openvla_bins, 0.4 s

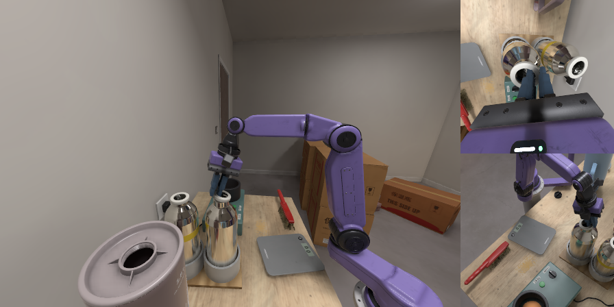R -46 121 489, -30 93 20, -94 -24 -25, 12. Camera 574, 0 -96 -28

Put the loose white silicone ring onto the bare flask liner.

124 135 129 134 136 100 1
